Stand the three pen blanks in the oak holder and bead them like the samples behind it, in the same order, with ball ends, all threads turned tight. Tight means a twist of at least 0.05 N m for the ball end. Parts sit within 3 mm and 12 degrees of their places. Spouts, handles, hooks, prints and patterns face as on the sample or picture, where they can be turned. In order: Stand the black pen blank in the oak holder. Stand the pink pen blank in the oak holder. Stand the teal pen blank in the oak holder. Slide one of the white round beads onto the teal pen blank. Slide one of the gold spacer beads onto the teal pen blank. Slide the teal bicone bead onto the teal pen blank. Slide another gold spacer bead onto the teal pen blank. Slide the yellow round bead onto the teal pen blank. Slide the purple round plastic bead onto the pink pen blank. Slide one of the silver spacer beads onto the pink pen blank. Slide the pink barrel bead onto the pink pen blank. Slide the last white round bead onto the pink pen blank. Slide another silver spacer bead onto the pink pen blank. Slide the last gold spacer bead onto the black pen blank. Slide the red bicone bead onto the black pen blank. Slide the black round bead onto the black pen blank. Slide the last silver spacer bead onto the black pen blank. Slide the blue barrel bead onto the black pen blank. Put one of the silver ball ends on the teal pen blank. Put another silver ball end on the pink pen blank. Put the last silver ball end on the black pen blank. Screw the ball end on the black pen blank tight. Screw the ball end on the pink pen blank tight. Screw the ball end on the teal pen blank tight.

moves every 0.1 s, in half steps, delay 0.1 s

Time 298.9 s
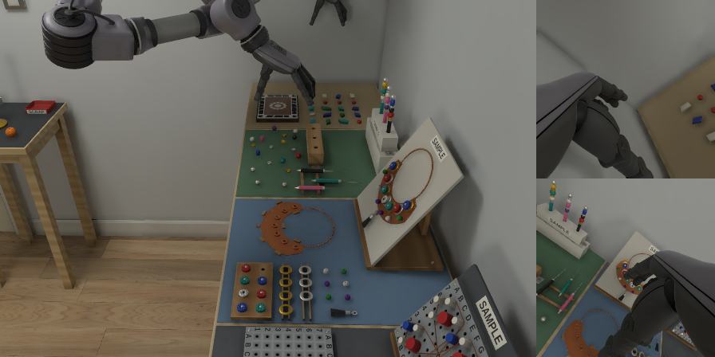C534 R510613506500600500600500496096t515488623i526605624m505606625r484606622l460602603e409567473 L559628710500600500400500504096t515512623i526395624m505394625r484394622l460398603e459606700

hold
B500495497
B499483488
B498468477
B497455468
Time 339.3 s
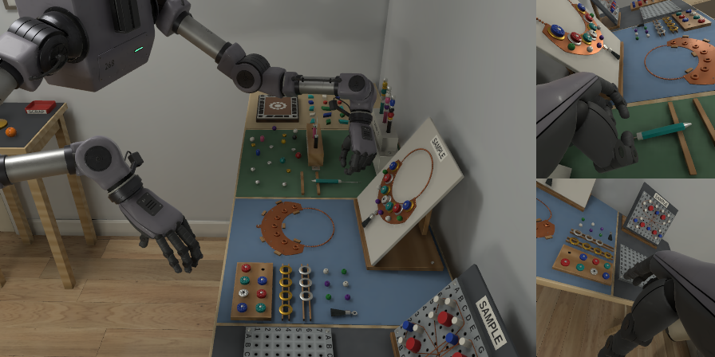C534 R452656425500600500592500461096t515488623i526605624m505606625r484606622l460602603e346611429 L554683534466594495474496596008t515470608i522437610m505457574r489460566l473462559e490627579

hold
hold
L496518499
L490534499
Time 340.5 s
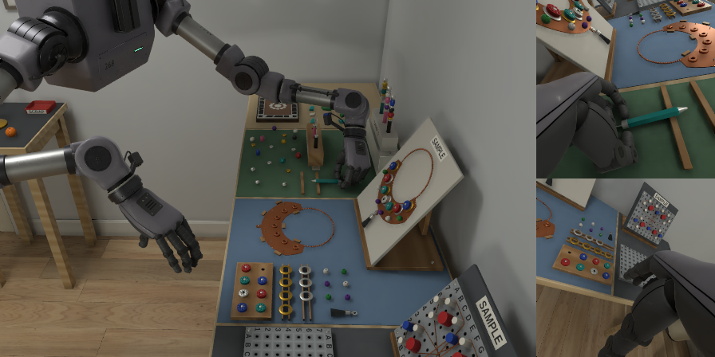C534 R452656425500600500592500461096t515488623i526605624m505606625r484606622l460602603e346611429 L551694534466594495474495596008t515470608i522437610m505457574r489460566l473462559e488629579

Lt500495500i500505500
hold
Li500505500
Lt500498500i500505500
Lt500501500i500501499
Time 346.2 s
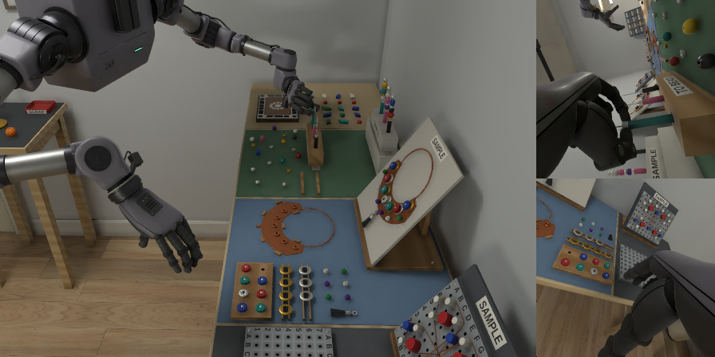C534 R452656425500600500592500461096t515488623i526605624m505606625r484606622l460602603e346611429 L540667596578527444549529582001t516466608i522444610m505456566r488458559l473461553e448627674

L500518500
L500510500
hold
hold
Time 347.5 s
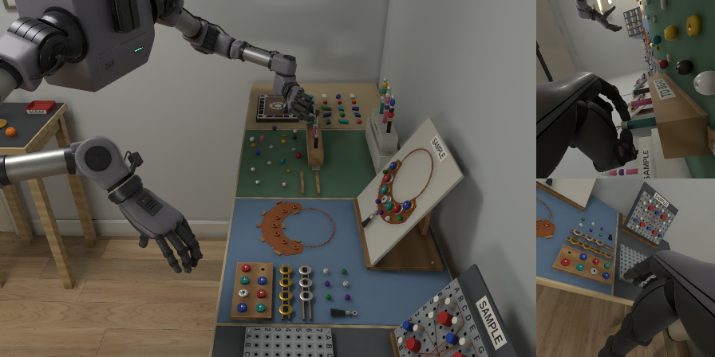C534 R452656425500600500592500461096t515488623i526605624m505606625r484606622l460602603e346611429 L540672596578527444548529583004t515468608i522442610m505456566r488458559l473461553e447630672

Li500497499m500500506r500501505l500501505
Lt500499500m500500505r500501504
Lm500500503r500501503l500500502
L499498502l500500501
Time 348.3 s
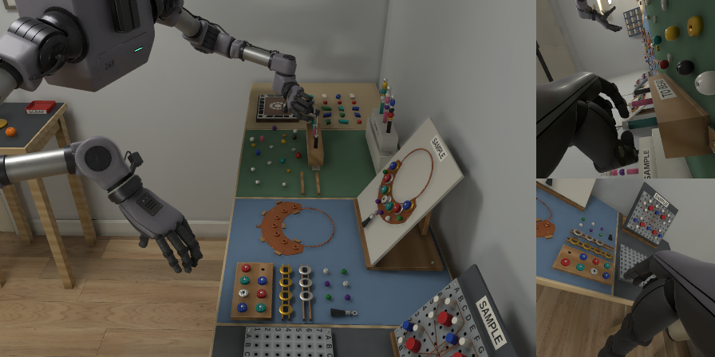C534 R452656425500600500592500461096t515488623i526605624m505606625r484606622l460602603e346611429 L539671597578527444548529583009t515470608i522437609m505456574r489460566l473462559e447630672

L480490514
L488492508
hold
hold
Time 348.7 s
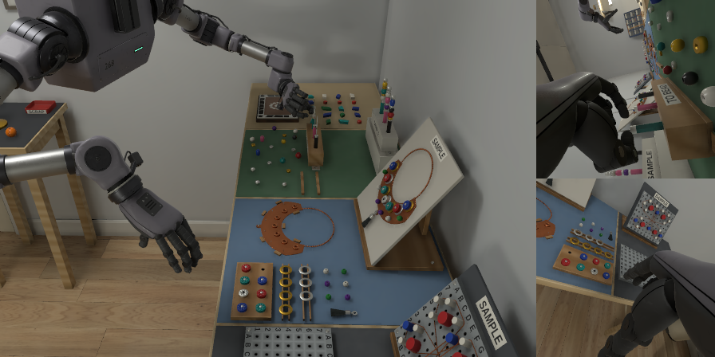C534 R452656425500600500592500461096t515488623i526605624m505606625r484606622l460602603e346611429 L536670599579528445548529583009t515470608i522437609m505456574r489460566l473462559e447624676

hold
hold
R500498500 L500498500
R500490500e500492500 L500492500e500490500
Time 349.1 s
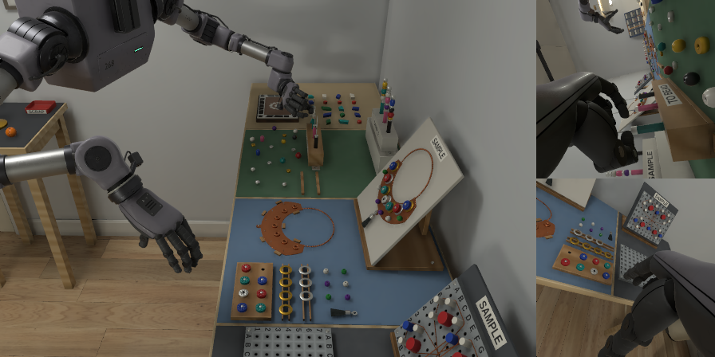C534 R452656425500600500592500461096t515488623i526605624m505606625r484606622l460602603e346611429 L536670599578527444548529583009t515470608i522437609m505456574r489460566l473462559e447624676

R500480500e500486503 L500482500e500480500
R500470500e500474503 L502472501e501470498
R500462500e500460500 L500462500e500462500
R500454500e501432490 L500454500e503452503
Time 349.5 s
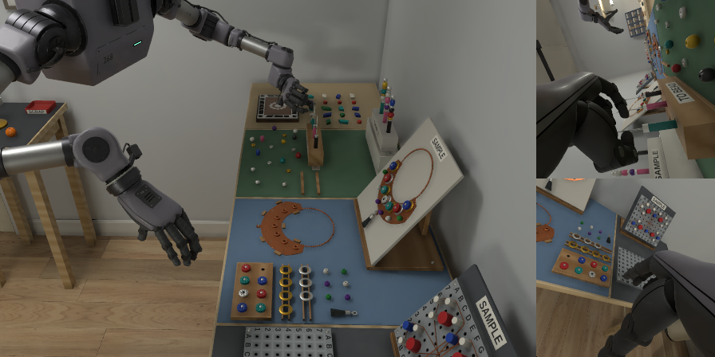C534 R452651425500600500592500461096t515488623i526605624m505606625r484606622l460602603e346607429 L536665599578527444548529583009t515470608i522437609m505456574r489460566l473462559e447620676

R500448500e501412483 L500446500e505444507
R498450499e502428488 L500450500e503448505
R500454500e501448496 L500454500e502454501
R499454502e500456500 L500456500e500456500
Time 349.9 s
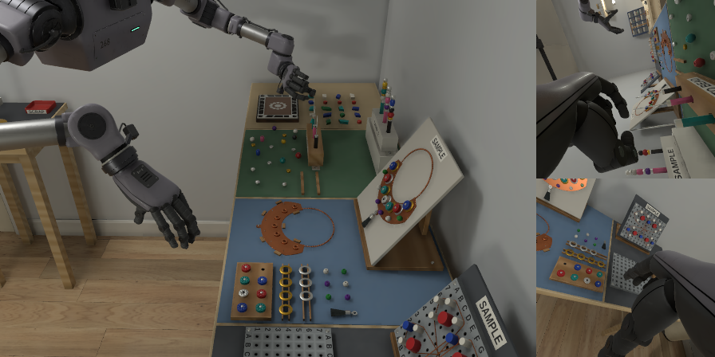C534 R452640424500600500592501461096t515488623i526605624m505606625r484606622l460602603e346591426 L536654599578527444548529583009t515470608i522437609m505456574r489460566l473462559e447609677

R498456499e499460502 L500458500e500456500
R498456499e500456500 L500456500e502456501
R500452500e501452498 L500452500e502452501
R500454500e500456500 L500456500e502456501
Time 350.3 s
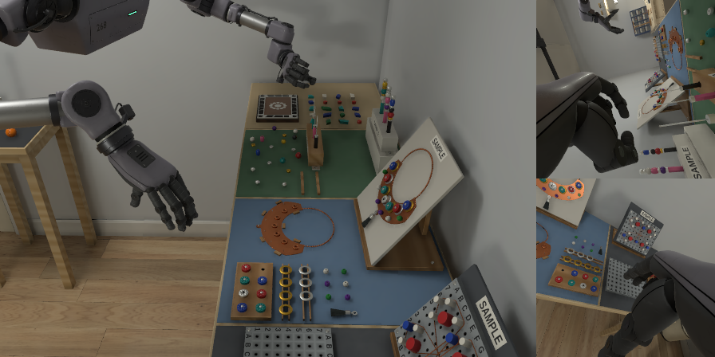C534 R452630425500600500592501461096t515488623i526605624m505606625r484606622l460602603e346581426 L536643599578527444548529583009t515470608i522437609m505456574r489460566l473462559e447599677

R498458499e500458500 L500458500e500458500
R498454499e501452498 L500454500e502454501
R500456500e500456500 L500456500e502456501
R499454502e500456500 L500456500e502454501
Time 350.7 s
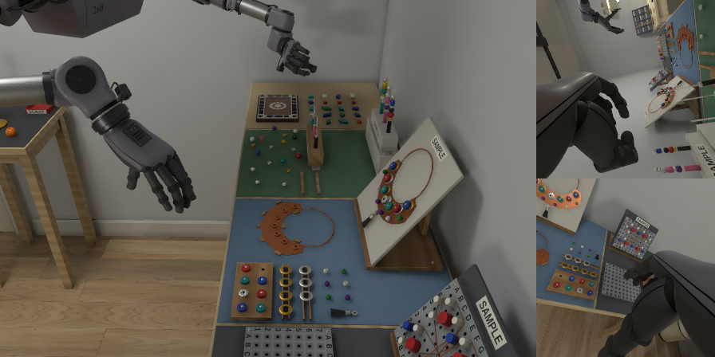C534 R452621424500600500592501461096t515488623i526605624m505606625r484606622l460602603e347571426 L536635599578527444548529583009t515470608i522437609m505456574r489460566l473462559e447589677

R497456500e500456500 L500456500e502454501
R498456499e500458500 L500456500e500456500
R500456500e500460500 L500456500e500456500
R500454500e500456500 L500456500e502454501
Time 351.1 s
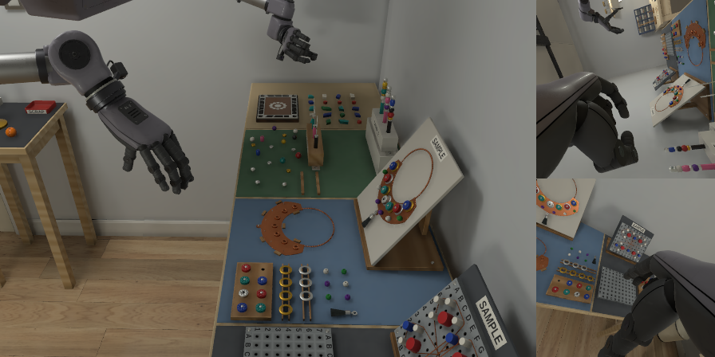C534 R452611425500600500592501461096t515488623i526605624m505606625r484606622l460602603e346562426 L536625599578527444548529583009t515470608i522437609m505456574r489460566l473462559e447579677

R500456500e500460500 L500458500e500458500
R498464499e498478509 L500464500e498464496
R498474499e499508517 L500472500e497474495
R500486500e500510513 L500484500e500484497
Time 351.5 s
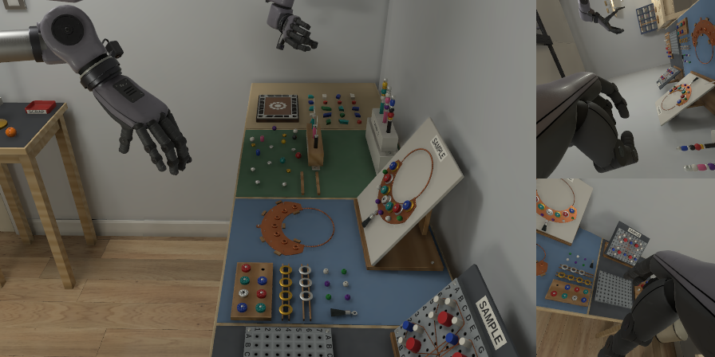C534 R452602424500600500592500461096t515488623i526605624m505606625r484606622l460602603e346554427 L536616599578527444548529583009t515470608i522437609m505456574r489460566l473462559e447570677

Re500500503 L500494500502500501500
R500498500
hold
hold
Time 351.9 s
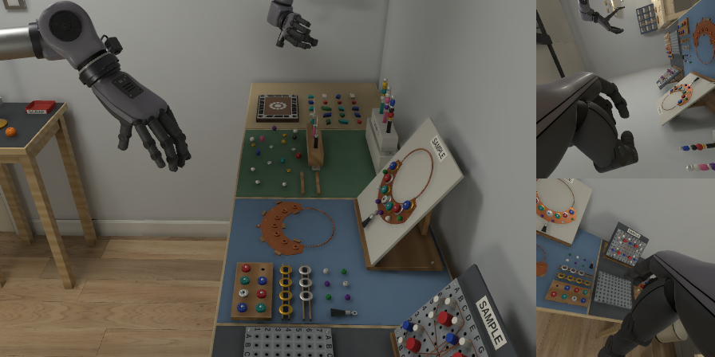C534 R452600425500600500592500461096t515488623i526605624m505606625r484606622l460602603e346555429 L536614599578528445548529583009t515470608i522437609m505456574r489460566l473462559e447568676

R500498500
B502495497
B507484489
B513469479
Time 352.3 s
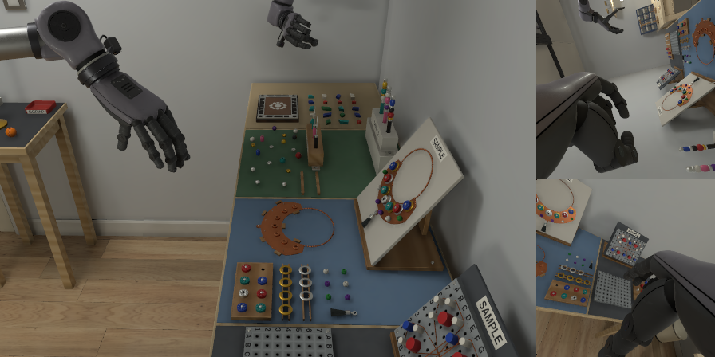C534 R451600423500600500592500461096t515488623i526605624m505606625r484606622l460602603e346555428 L536614597578528444549529582009t515470608i522437609m505456574r489460566l473462559e447568676

B518458472
B520453469
B519454470
B516463476
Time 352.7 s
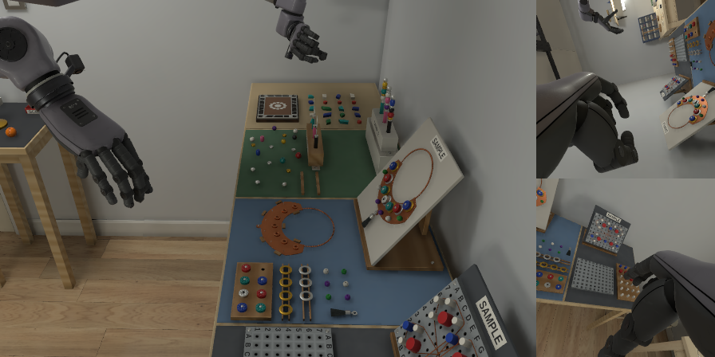C534 R441600401500600500589500454096t515488623i526605624m505606625r484606622l460602603e336555414 L538614569574528438555529579009t515470608i522437609m505456574r489460566l473462559e456568653

B511475484
B504490493
hold
hold
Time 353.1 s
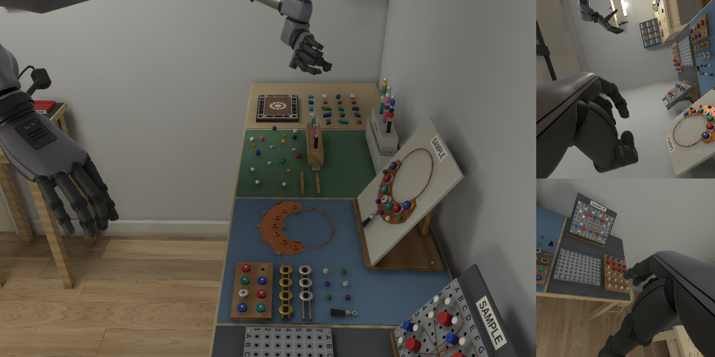C534 R432600386500600500586500449096t515488623i526605624m505606625r484606622l460602603e328555404 L538614548570528435559529576009t515470608i522437609m505456574r489460566l473462559e461568637

hold
hold
L499502502t500501500i500499500
L494510508503500503500t500503500i500498500
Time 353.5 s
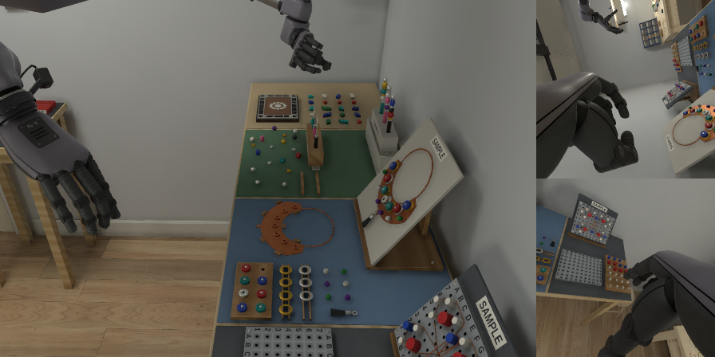C534 R432600387500600500586500449096t515488623i526605624m505606625r484606622l460602603e328555405 L539614549570528435559529576009t515470608i522437609m505456574r489460566l473462559e461568638

L484522516505500507500
L471540528511502512500
L461554537517502517500
L453562544520502522500
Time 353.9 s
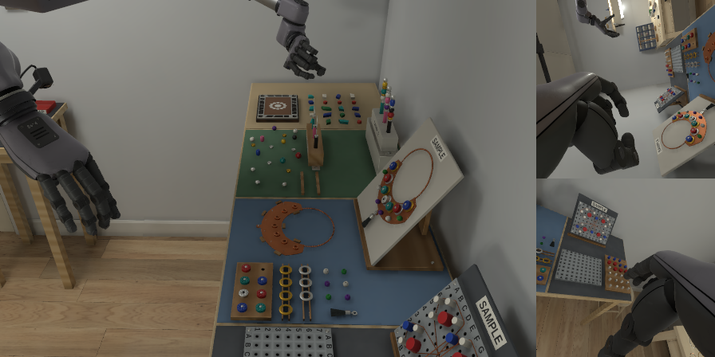C534 R432600387500600500586500449096t515488623i526605624m505606625r484606622l460602603e328555405 L534621554568537436557528577012t515473608i523435609m505456574r489460566l473462559e459566639

L453562544523502525500
L458560540523502525500
L461556540525504526500
L461554537525504526500
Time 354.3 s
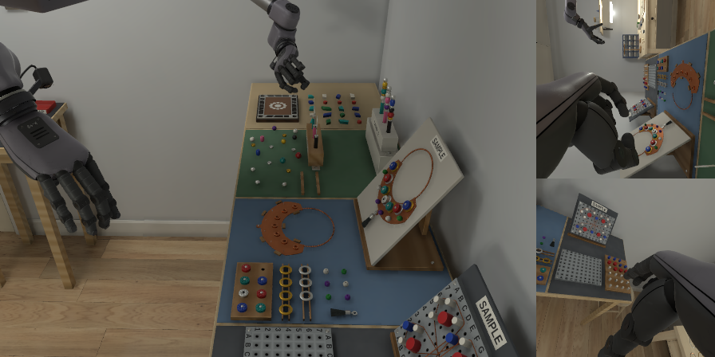C534 R432600387500600500586500449096t515488623i526605624m505606625r484606622l460602603e328554405 L525633562560556442554525580012t515473608i523435609m505456574r489460566l473462559e457561642

L462554536525502526500
L462552536525502526500
L462552536525502526500
L465552536525502526500
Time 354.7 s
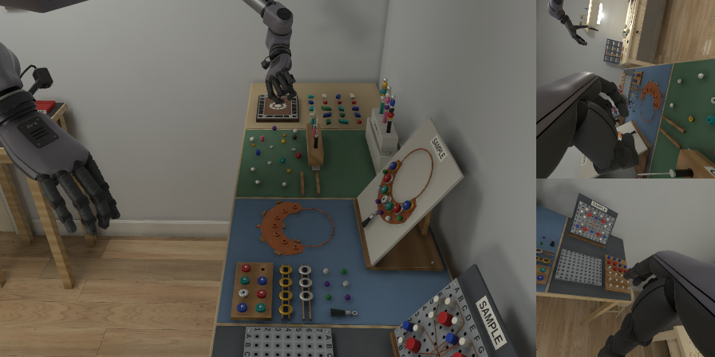C534 R432600387500600500586500449096t515488623i526605624m505606625r484606622l460602603e328554405 L516646571546576453552520583012t515473608i523435609m505456574r489460566l473462559e455562643

L463552534525502526500
L463552534526502525500
L462554536526502525500
L459558539525502526500
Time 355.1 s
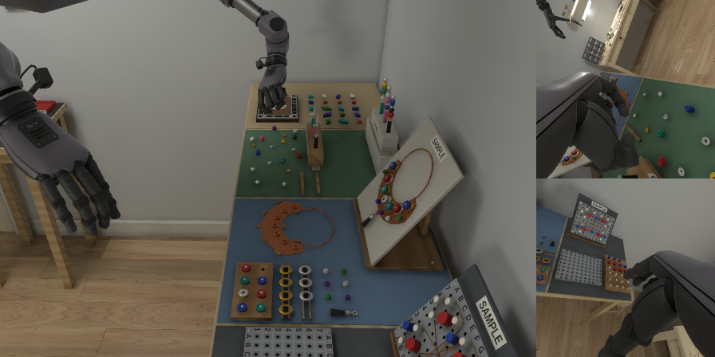C534 R432600387500600500586500449096t515488623i526605624m505606625r484606622l460602603e328554405 L507658579529590468550514586012t515473608i523435609m505456574r489460566l473462559e450568642

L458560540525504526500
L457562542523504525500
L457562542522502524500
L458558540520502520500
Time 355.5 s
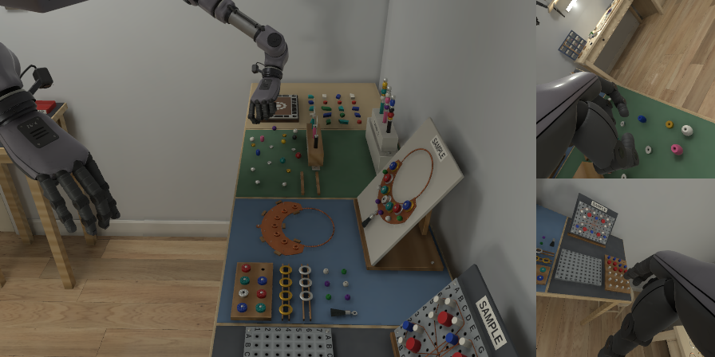C534 R432600387500600500586500449096t515488623i526605624m505606625r484606622l460602603e328554405 L497672589510598485550508586012t515473608i523435609m505456574r489460566l473462559e445579635

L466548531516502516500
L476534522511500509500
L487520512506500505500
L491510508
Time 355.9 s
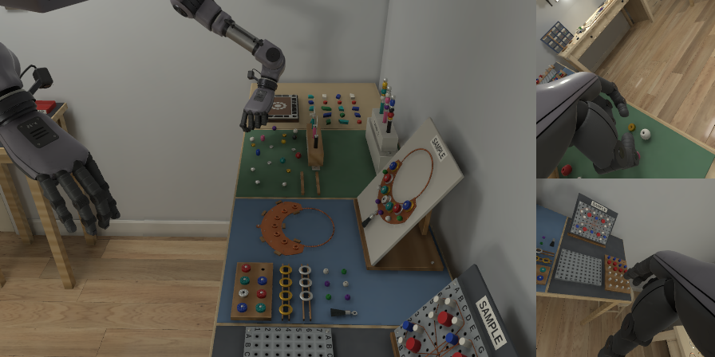C534 R432600387500600500586500449096t515488623i526605624m505606625r484606622l460602603e328554405 L489682596499600496550504587012t515473608i523435609m505456574r489460566l473462559e443586629

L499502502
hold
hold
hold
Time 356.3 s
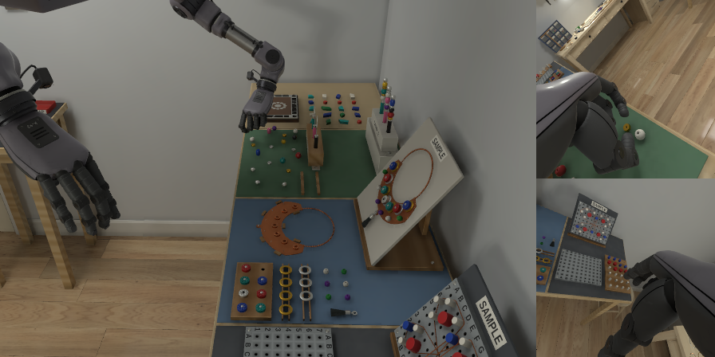C534 R432600387500600500586500449096t515488623i526605624m505606625r484606622l460602603e328554405 L488684597497600497550504587012t515473608i523435609m505456574r489460566l473462559e442587628

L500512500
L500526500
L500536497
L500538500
